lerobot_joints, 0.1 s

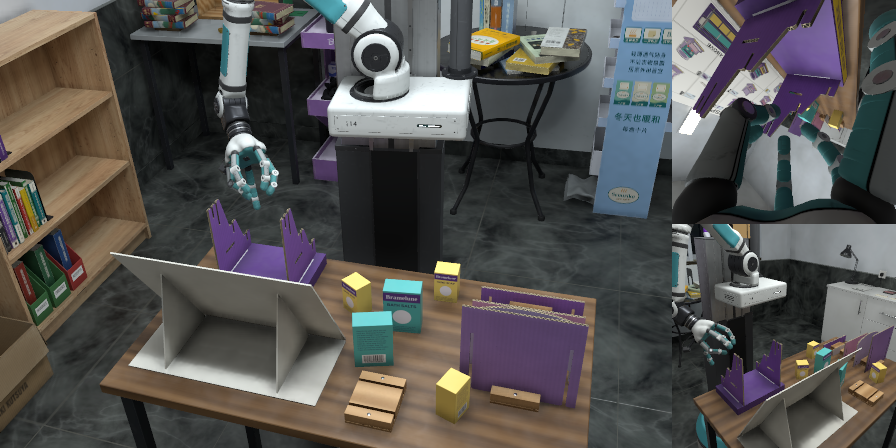R joints 85 39 129 58 61 125, 270 -273 187, 71 41 -57, -28 91 31, 39, tips 0 -21 147, 110 -36 130, 18 25 148, -18 25 148, -35 -11 147. Torso joints 761. Base. Camera 1666 271 1035, -81 -21 -54, -20 98 -6
{"j1.pos": 85.3, "j2.pos": 39.2, "j3.pos": 128.6, "j4.pos": 58.2, "j5.pos": 61.4, "j6.pos": 124.6, "grip.pos": 25, "thumb_x.pos": 0.0, "thumb_y.pos": -20.7, "thumb_z.pos": 146.6, "index_x.pos": 110.4, "index_y.pos": -36.1, "index_z.pos": 130.0, "middle_x.pos": 18.3, "middle_y.pos": 25.4, "middle_z.pos": 147.8, "ring_x.pos": -18.0, "ring_y.pos": 24.9, "ring_z.pos": 147.9, "little_x.pos": -35.2, "little_y.pos": -11.4, "little_z.pos": 146.7, "t1.pos": 760.7, "forward.pos": 0.0, "left.pos": 0.0, "turn_left.pos": 0.0}

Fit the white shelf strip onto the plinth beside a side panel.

{"j1.pos": 85.3, "j2.pos": 39.2, "j3.pos": 128.6, "j4.pos": 58.2, "j5.pos": 61.4, "j6.pos": 124.6, "grip.pos": 19, "thumb_x.pos": 0.0, "thumb_y.pos": -22.5, "thumb_z.pos": 146.7, "index_x.pos": 111.4, "index_y.pos": -36.5, "index_z.pos": 129.0, "middle_x.pos": 13.2, "middle_y.pos": 18.4, "middle_z.pos": 146.8, "ring_x.pos": -13.1, "ring_y.pos": 18.5, "ring_z.pos": 146.5, "little_x.pos": -35.7, "little_y.pos": -11.4, "little_z.pos": 146.8, "t1.pos": 760.7, "forward.pos": 0.0, "left.pos": 0.0, "turn_left.pos": 0.0}
